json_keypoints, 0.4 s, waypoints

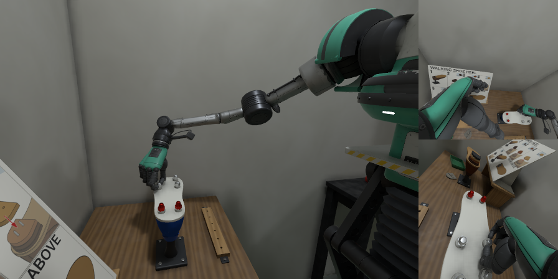R 533 -384 168, 0 0 -100, 45 89 0, 8, tips 18 30 106, 18 63 108, 7 43 74, -10 40 66, -21 39 59. L 500 31 645, -4 -73 -68, -93 -23 29, 96, tips 15 12 123, 21 -106 124, 4 -106 125, -13 -107 122, -28 -104 102. Base. Camera 514 262 494, -23 -94 -24, -97 23 2
{"right": {"points": [533.2, -383.9, 288.1, 526.9, -396.3, 168.1, 539.3, -371.5, 168.1], "thumb": [17.7, 30.2, 106.4], "index": [17.9, 62.8, 107.5], "middle": [6.6, 43.0, 73.7], "ring": [-10.3, 40.0, 65.8], "little": [-21.1, 39.3, 59.1]}, "left": {"points": [503.9, 118.6, 726.8, 445.6, 17.6, 662.2, 553.4, 43.8, 628.2], "thumb": [15.0, 12.0, 123.1], "index": [21.1, -105.6, 124.2], "middle": [3.9, -106.2, 125.3], "ring": [-12.6, -106.9, 121.5], "little": [-28.1, -104.4, 102.2]}, "base": [0.0, 0.0, 0.000]}

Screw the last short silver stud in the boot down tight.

{"right": {"points": [532.5, -385.1, 288.5, 524.6, -395.3, 168.6, 539.0, -375.5, 168.4], "thumb": [17.6, 32.2, 106.0], "index": [17.6, 60.7, 107.3], "middle": [6.6, 43.4, 73.0], "ring": [-10.3, 40.0, 65.6], "little": [-21.0, 39.5, 58.5]}, "left": {"points": [502.5, 118.1, 727.3, 444.2, 17.2, 662.7, 552.0, 43.3, 628.8]}}
